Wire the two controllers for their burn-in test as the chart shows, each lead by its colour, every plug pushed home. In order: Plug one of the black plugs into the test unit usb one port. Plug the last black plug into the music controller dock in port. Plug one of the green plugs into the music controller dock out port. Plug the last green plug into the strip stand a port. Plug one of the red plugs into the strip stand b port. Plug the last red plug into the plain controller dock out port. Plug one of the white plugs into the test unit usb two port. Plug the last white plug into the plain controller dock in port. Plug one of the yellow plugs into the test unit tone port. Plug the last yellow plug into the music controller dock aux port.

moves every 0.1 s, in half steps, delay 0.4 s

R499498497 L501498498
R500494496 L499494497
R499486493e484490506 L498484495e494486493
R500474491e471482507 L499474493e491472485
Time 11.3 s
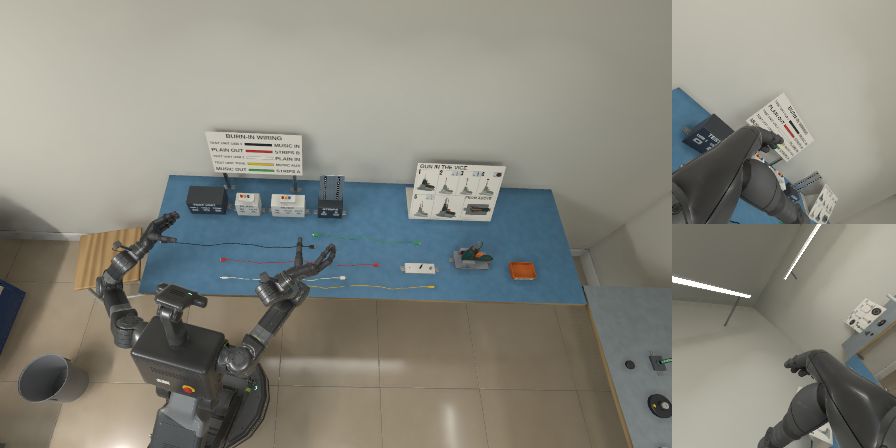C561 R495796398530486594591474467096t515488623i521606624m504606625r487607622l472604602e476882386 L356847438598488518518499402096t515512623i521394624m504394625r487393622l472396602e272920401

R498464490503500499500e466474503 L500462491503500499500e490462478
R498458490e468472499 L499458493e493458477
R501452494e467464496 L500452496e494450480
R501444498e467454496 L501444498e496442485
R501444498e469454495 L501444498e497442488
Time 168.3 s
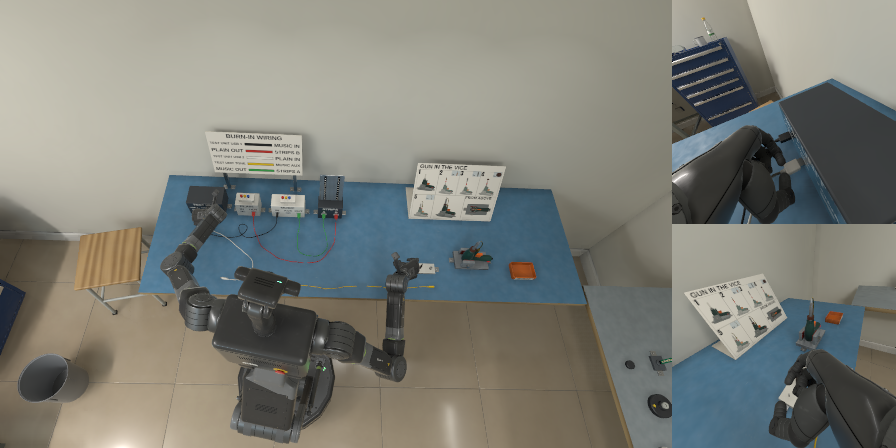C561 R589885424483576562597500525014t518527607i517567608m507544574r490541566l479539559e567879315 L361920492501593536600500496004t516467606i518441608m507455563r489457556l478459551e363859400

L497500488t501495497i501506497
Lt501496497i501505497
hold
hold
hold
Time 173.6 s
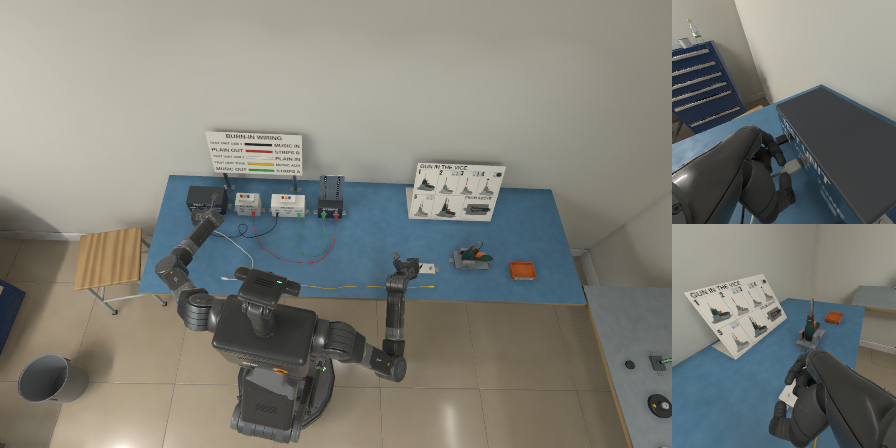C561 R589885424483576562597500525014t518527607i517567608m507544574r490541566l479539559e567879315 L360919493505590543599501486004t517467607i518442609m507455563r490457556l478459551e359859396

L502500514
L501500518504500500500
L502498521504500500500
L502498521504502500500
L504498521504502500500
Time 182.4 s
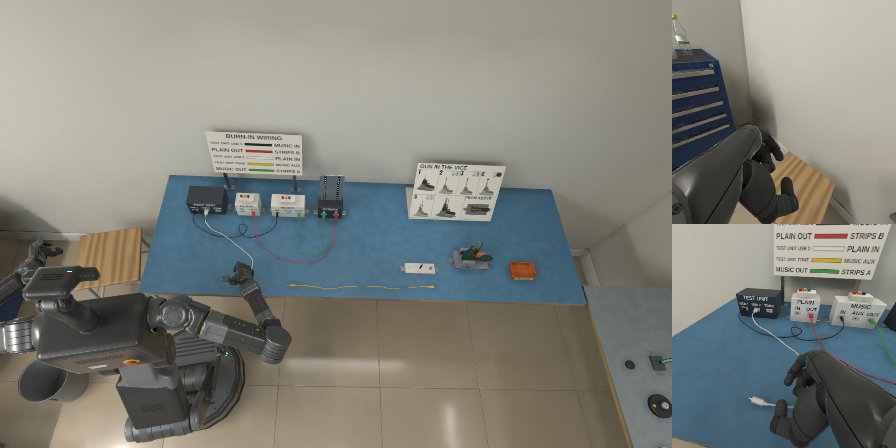C561 R404912414443582507513500599011t517529606i518566607m506544574r490540566l479539560e464839325 L224885431526576559592500460014t517473606i517433608m507456574r490459566l479461559e198837326

hold
hold
R480526506499500493500
R461552509499500488500
R453562512499502488500 L501500503
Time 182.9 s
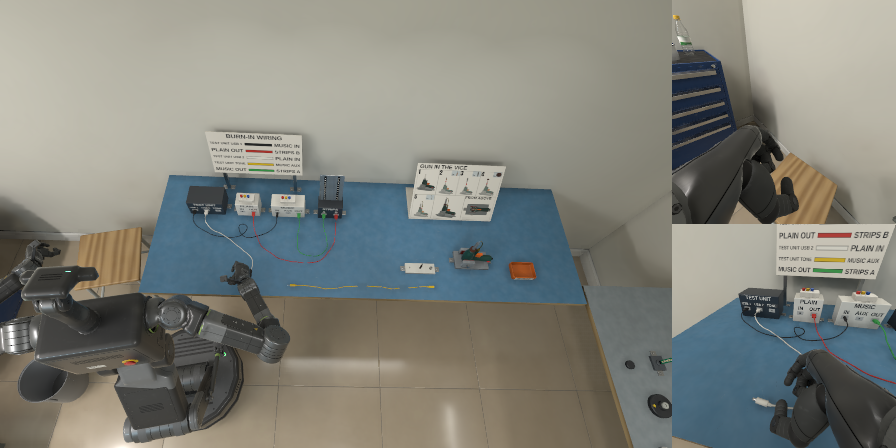C561 R403912414443582507512500599011t517529606i518566607m506544574r490540566l479539560e462839325 L223885430526577559592500460014t517473606i517433608m507456574r490459566l479461559e196837324

R460560511498502490500
R475552507
R489538504
R497520501501500498500
hold
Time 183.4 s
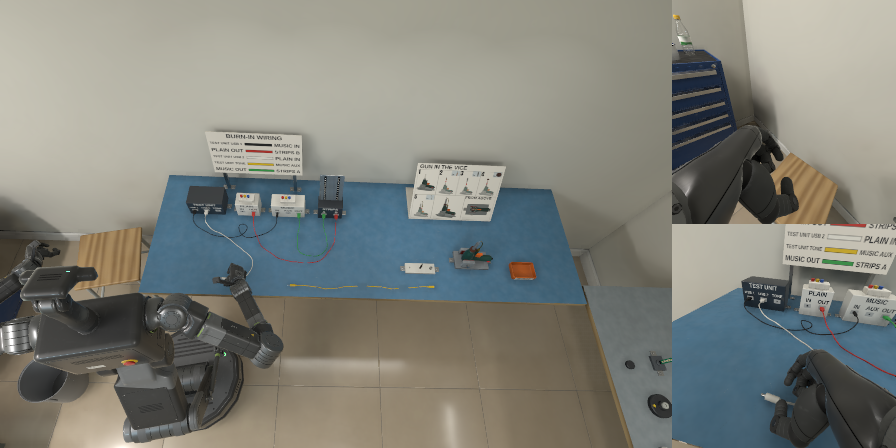C561 R397921415448585506512500599011t517529606i518566607m506544574r490540566l479539560e455854323 L223885430525577559592500460014t517473606i517433608m507456574r490459566l479461559e196837324

hold
Rt500502500i500498500
Rt500505500i500495500
hold
R501502503i501495500
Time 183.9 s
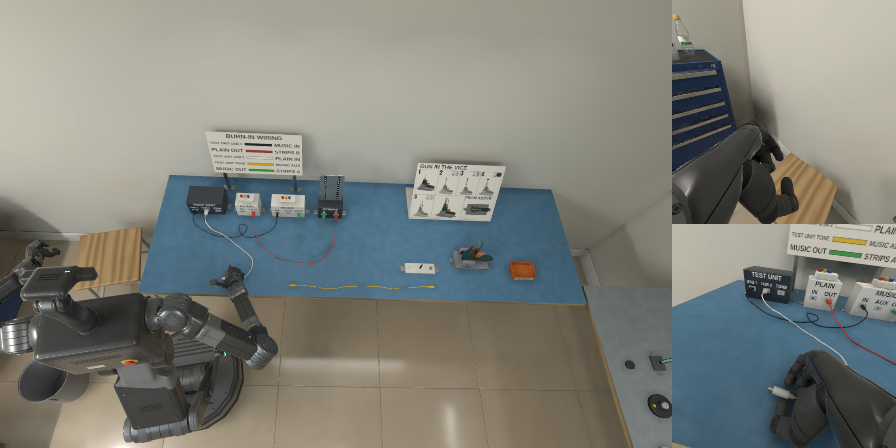C561 R393929416451587506513500599011t518529606i518566607m506544574r490540566l479539560e449863323 L223885430526577559592500460014t517473606i517433608m507456574r490459566l479461559e196837324

Ri501495500
Rt500501500i501495500
Rt499502500i500495500
Ri499500500
Rt500501499i500499499l500500499
Rt500503498i501497498m500500497r500500497l500500498
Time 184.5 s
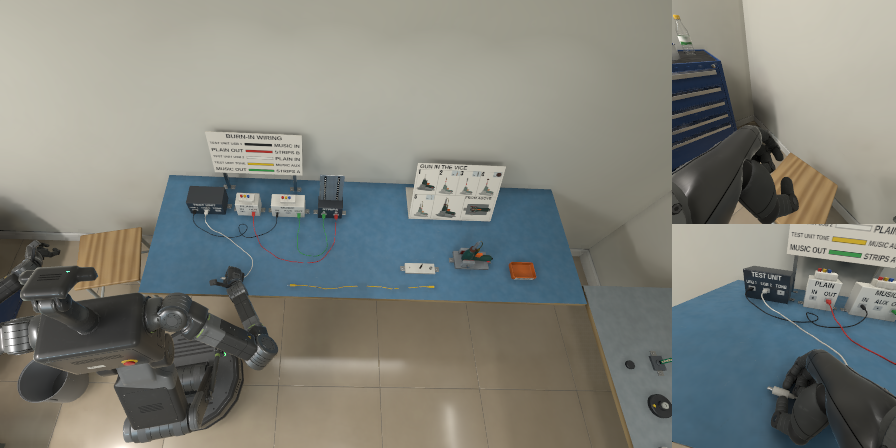C561 R394929416451587507513500599003t518533606i518560608m506544574r490540566l479539560e449863323 L223885430526577559592500460014t517473606i517433608m507456574r490459566l479461559e196837324

Rt500504497i501494497l501500497
Rt500502499i500497499m500500497r500500497
Rt500502500m500500497r500500497l501501497
Rm500500497r500500497
Rm500500497l500500498
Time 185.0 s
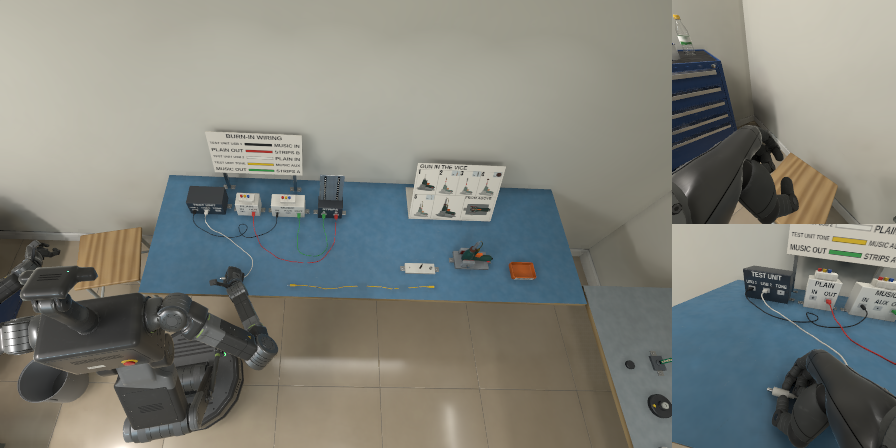C561 R394929416451587506513500599001t518534606i519557607m507544574r490540565l478539559e449863323 L223885430526577559592500460014t517473606i517433608m507456574r490459566l479461559e196837324

R499496502t500503499i501496499m500500497r500501498l500500498
R500472504500508500500t500504498m500500497r500501498
R502448510500516500500i501495498m500500497r500501498l500501498
R505444524500526500500t500505498m500500497r500501498
R506454542500534500500i501495497m500501498l500501498
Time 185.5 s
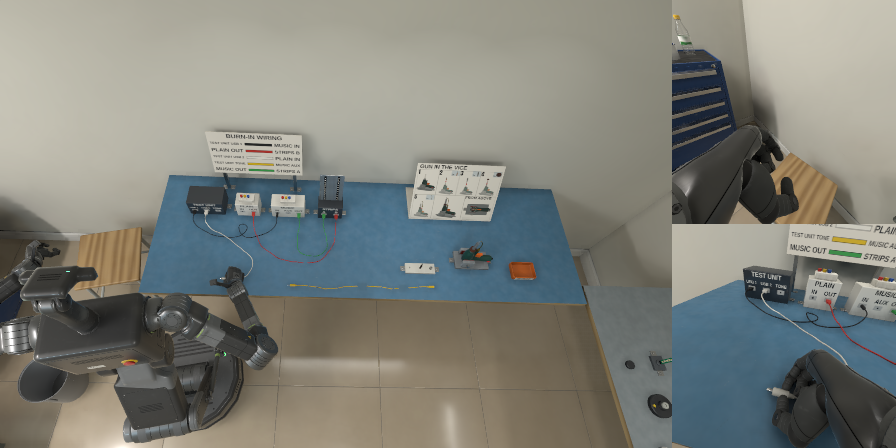C561 R394929416451587507513500599000t518535606i519556607m507544569r490540561l479540555e449863323 L223885430526576559592500460014t517473606i517433608m507456574r490459566l479461559e196837324

R508468556500538500500r499501498
R509478563500538500500t501506498m500501499l500501499
R510486566500538500500t500505498i500495498r499501499
R510490568500540500500e433562547
R510494568500540500500t501505498e432556555
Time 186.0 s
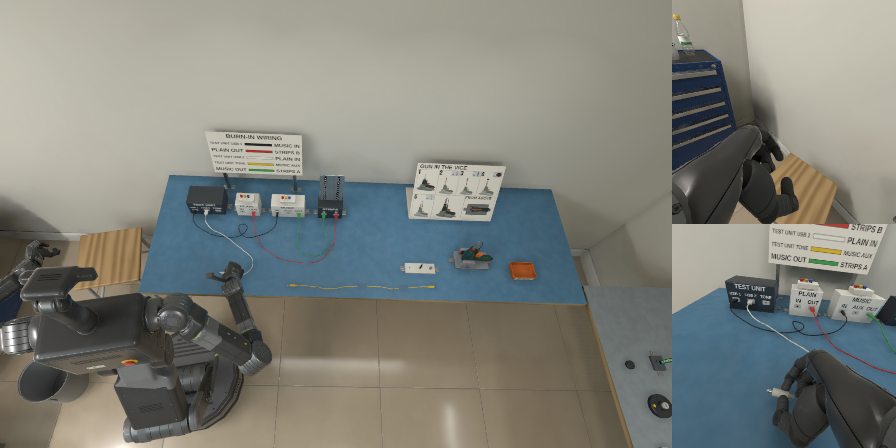C561 R395919421453587515530500596000t517535606i519555608m507544564r490542558l478541552e442869319 L223885430526576559592500460014t517473606i517433608m507456574r490459566l479461559e196837324

R509496565500538500500
R509496565500538500500t501506497i501494497
R508496567500538500500t501507496
R510496568498538499500t501508496i502493496
R510496566498538499500t501509495i502492495
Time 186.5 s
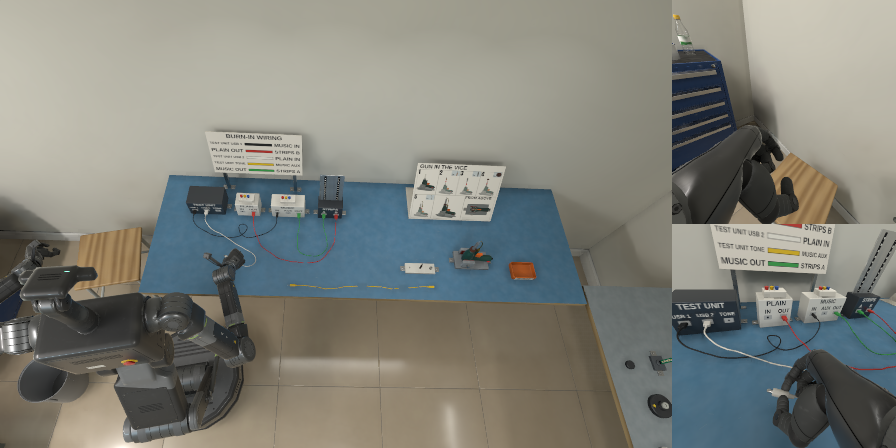C561 R397915438460586530561500579001t517535606i519555608m507545563r489543556l478542551e425886329 L223885430526577559592500460014t517473606i517433608m507456574r490459566l479461559e196837324

R510496566500538500500t501510495i502491494e442514577
R509498565500538500500t501511495i501490494e461502579
R510498568501538498500t500508496i500493496r500501499e476492585
R510498566501538498500t501509495i500492495e484484587
R510504566500540500500t500505497i499495497m500500499e483480589
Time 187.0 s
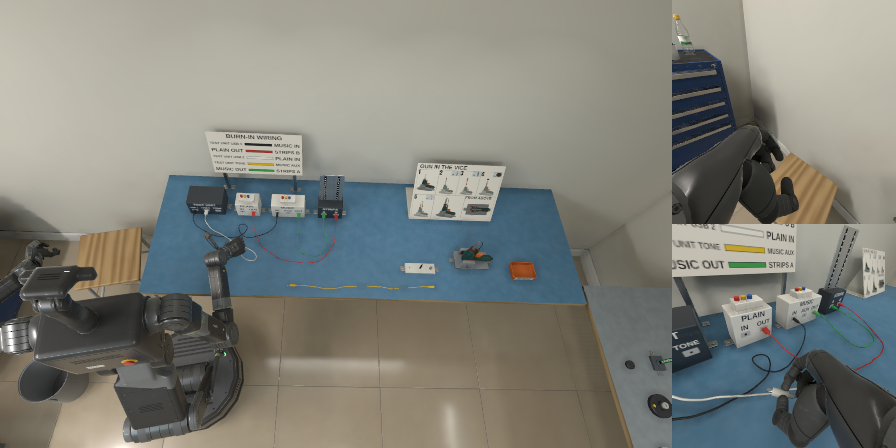C561 R400915454471587541582501557000t518535606i519555608m507545563r489543556l478542551e406895347 L222885430526577559592500460014t517473606i517433608m507456574r490459566l479461559e196837324

R509508565500538500500i500495497e483474589
R505518563500538500500e478470584
R501528557500536500500t501507497i501494497e478468580
R500526550500528500500t501508496i501493496e485468570
R501518542500516500500t501509496i502492496e489470554
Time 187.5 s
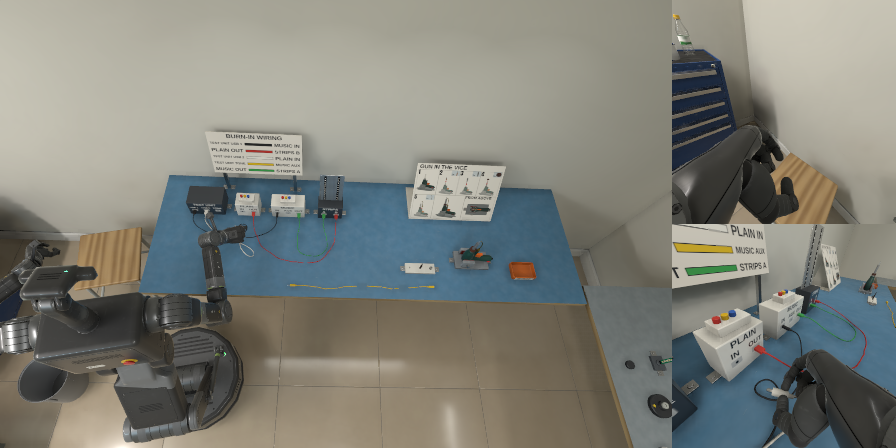C561 R403915473489587549598500522000t518535606i519555608m507545563r490543556l478542551e399893369 L222885431526577559592500460014t517473606i517433608m507456574r490459566l479461559e196837324

R504506526t501510495i502491495
R500502509499502502500t501511494i502490494
Rt501509495i501492495
R501498498t500506497i500494497
Rt500505498i500495498
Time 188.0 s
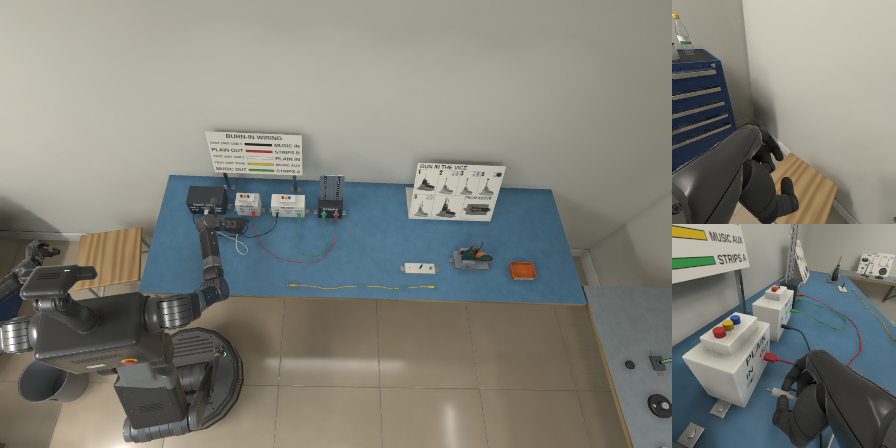C561 R404920487502587550600500495000t518535606i519555608m507545562r490543556l478542551e395885388 L222886431526577559592500460014t517473606i517433608m507456574r490459566l479461559e196837324

hold
R503500497i501495497m500500501
R505500498
hold
R503498499
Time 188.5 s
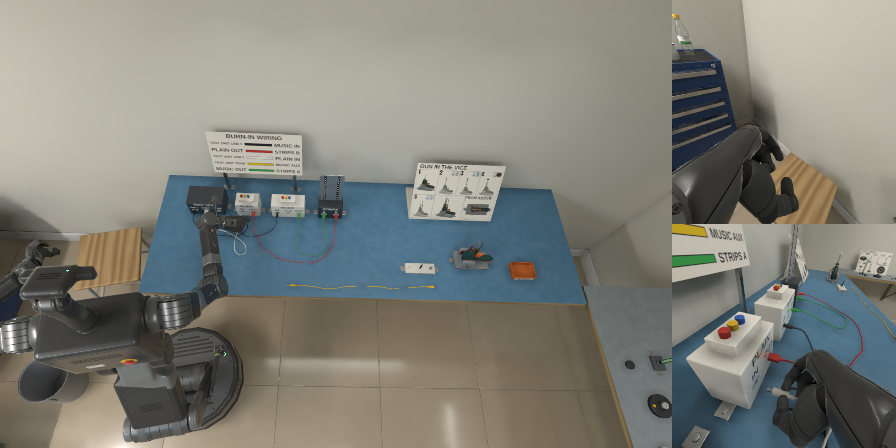C561 R404921489502587550600501494000t518535606i519555608m507545562r490543556l478542551e394884389 L222886431526577559592500460014t517473606i517433608m507456574r490459566l479461559e196837324

hold
hold
R506496511498506499500
R508494521496512500500
R506494522496510500500
R504498515
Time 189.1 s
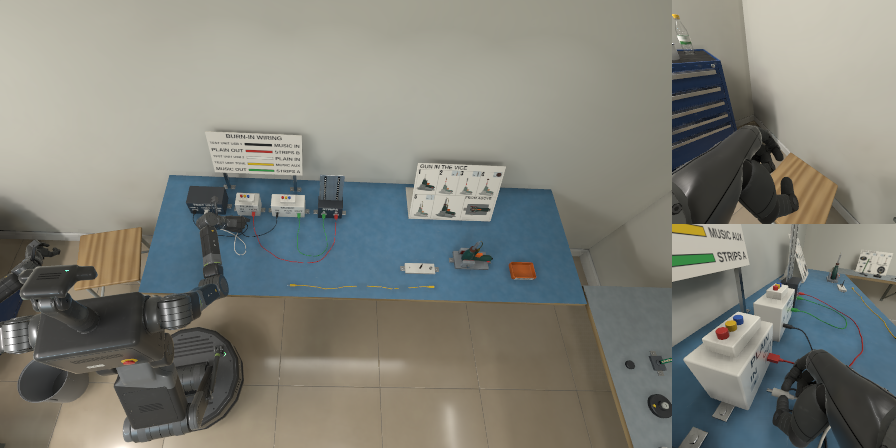C561 R404921488502587550600501494000t517535607i519555608m507545563r490543556l478542551e394884389 L222886431526577559592500460014t517473606i517433608m507456574r490459566l479461559e196837324

R502500510
R503498508
R502498505
R502498505
hold
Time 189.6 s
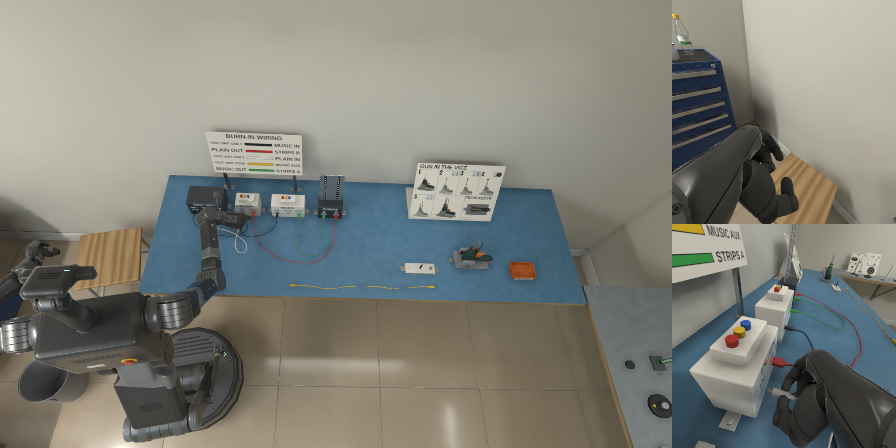C561 R405920492505588547599500489000t517535607i519555608m507545563r490543556l478542551e392880395 L222886431526577559592500460014t517473606i517433608m507456574r490459566l479461559e196837324

hold
Rt501506497
Rt501505497
Rt501506497
Rt502509496i502492496
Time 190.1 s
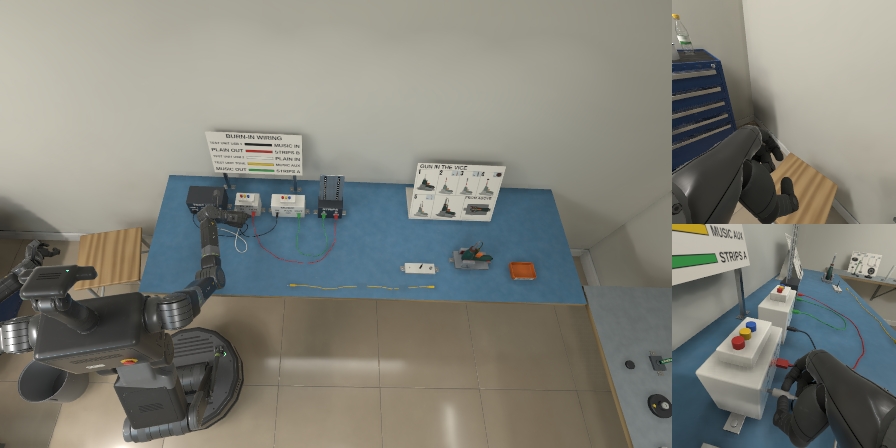C561 R405920494505588547599500489000t517535607i519555608m507545563r490543556l478542551e391879396 L222886431526577559592500460014t517473606i517433608m507456574r490459566l479461559e196837324

Rt502510495i502491495
R502498501t502512493i502489493
R501498503500502500500t502514492i502487491
Rt502516491i502485490
R501498503498502499500t503518489i503484488
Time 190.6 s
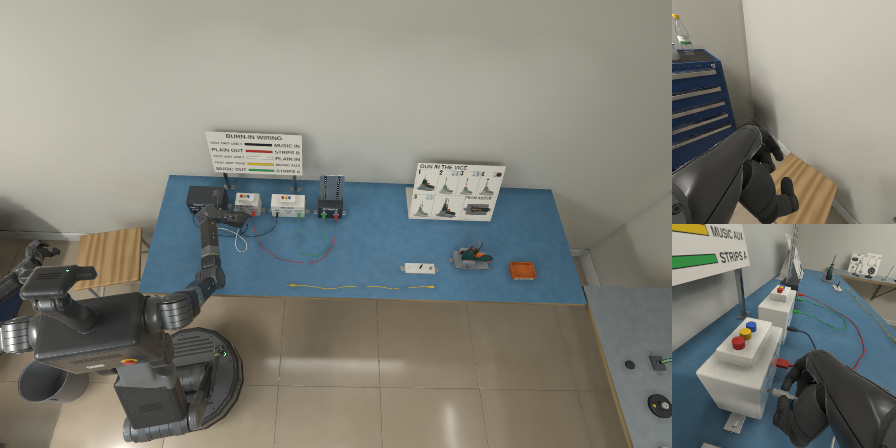C561 R405920494505588547599500489000t517535606i519555608m507545563r490543556l478542551e391879396 L222886431526577559592500460014t517473606i517433608m507456574r490459566l479461559e196837324

R503498503t503520488i504482487
R502498505499502502500t503521487i504481486
R503498508
R502498510502502501500
R503498512
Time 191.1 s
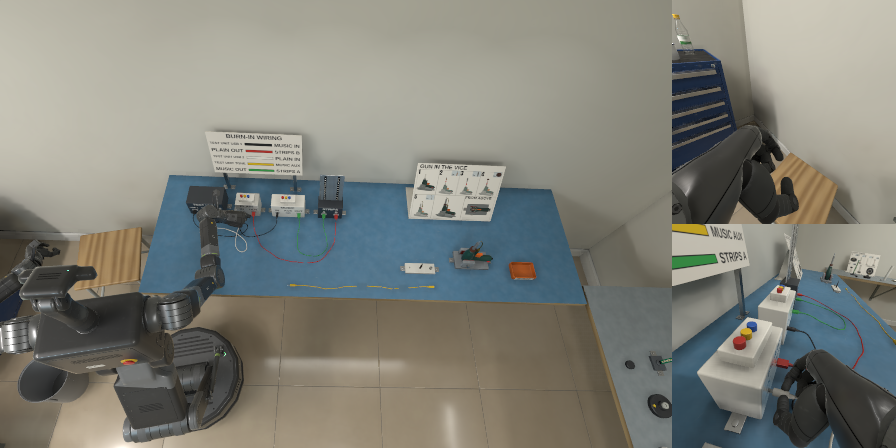C561 R405920494506588547599500488000t517535606i519555608m507545563r490543556l478542551e391879397 L222886431526577559592500460014t517473606i517433608m507456574r490459566l479461559e196837324

R502500514
R502498514
R502498516502500501500
R501498518
R502498516503500499500
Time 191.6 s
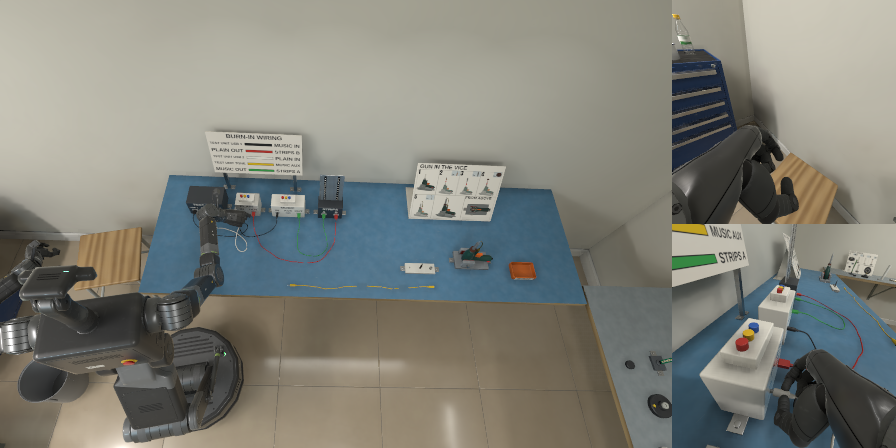C561 R405920495506588547599500486000t516536606i519555609m507545563r490543556l478542551e390878398 L222886430526577559592500460014t517473606i517433608m507456574r490459566l479461559e196837324

hold
hold
Rt506519488
R502496505
R503496503500496500500
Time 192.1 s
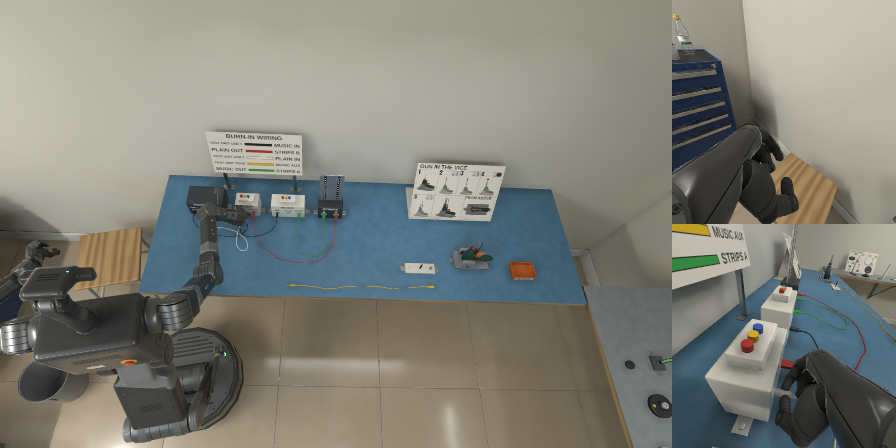C561 R405920497507588547599500486000t515536606i519556609m507545563r490543556l478542551e389876400 L222885430526577559592500460014t517473606i517433608m507456574r490459566l479461559e196837324

R503498499
R502498495500494500500
R503498493
Rt505517490i504483488m500500499l500500499
R502498496500500500500t504513493i503487491
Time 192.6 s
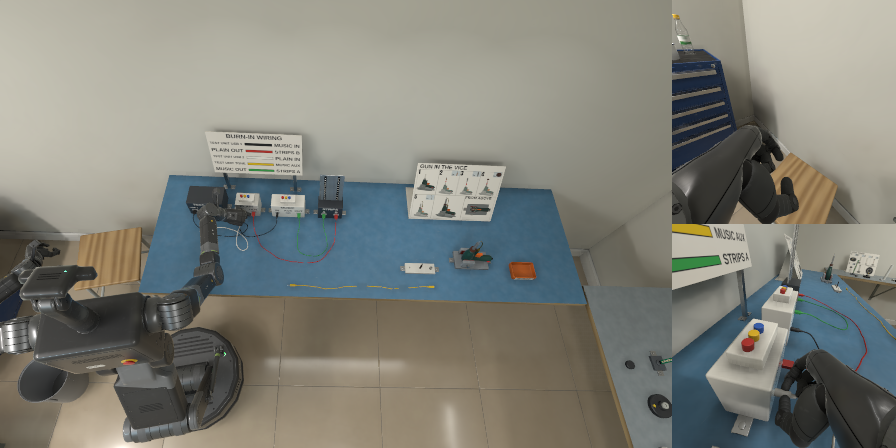C561 R405920497506588548599500488000t515536606i519555609m507545563r490543556l478542551e390877399 L222886431526577559592500460014t517473606i517433608m507456574r490459566l479461559e196837324

Rt504514492i503486490
Rt504516490i504484488
Rt502510495i502490494
Rt500502499i500498499
Rt500499500i500501500
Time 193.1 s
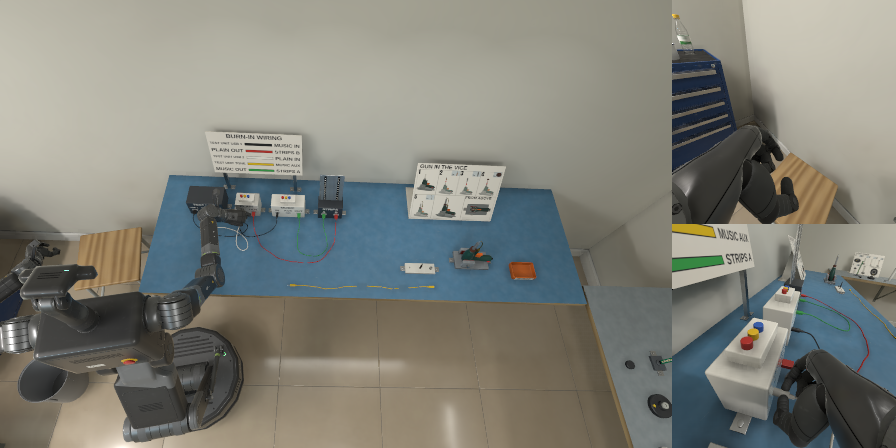C561 R405920496505588548599500490000t517535606i519555609m507545562r490543556l478542550e391878398 L222886431526577559592500460014t517473606i517433608m507456574r490459566l479461559e196837324

R503498497t500498500i500502500
Rt500498500i500502500
Rt500497500i500503500
Rt500493500i499508499m500499504r500498502l501499502
Rm500498507r500499504l501498505
Rt500498499m500498508r500498507l500498504
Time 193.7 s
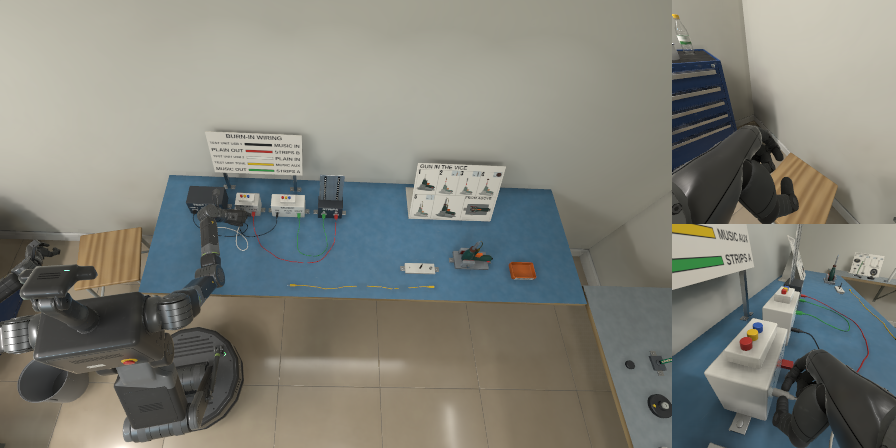C561 R405920496505588548599500490002t517534607i518556609m507545562r490543556l478542550e391878397 L222886431526577559592500460014t517473606i517433608m507456574r490459566l479461559e196837324

Rt500502500m500499507l501499505
Rm500500505r500500504l501499504
Rr500500502l501499504
Rr500500502l500500502
R501496498m499501501l500500502
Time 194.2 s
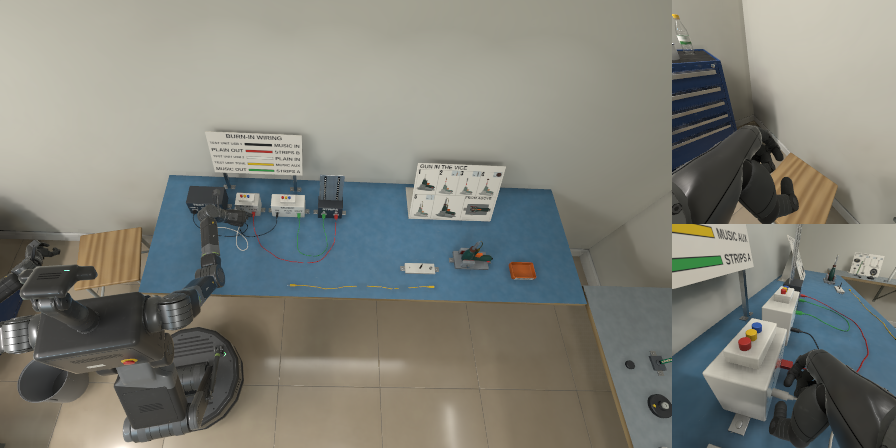C561 R405920496505588548599500490012t517527607i518564608m507543567r490542559l478540553e391878397 L222886431526577559592500460014t517473606i517433608m507456574r490459566l479461559e196837324

R501486494r500500501
R501464483r500499501
R503444469504500500500
R503432453515500500500r500499501
R503436443521502498500
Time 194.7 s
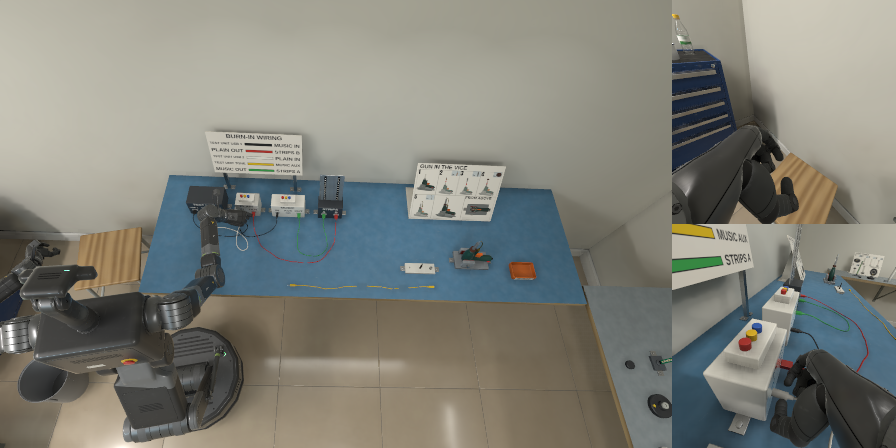C561 R405920496505588548599500490010t517529607i518565608m506543574r490541565l478539559e391878397 L222886431526577559592500460014t517473606i517433608m507456574r490459566l479461559e196837324

R503446444521502498500e526532446
R501460457516502498500
R501480478
R502494496503500499500
hold
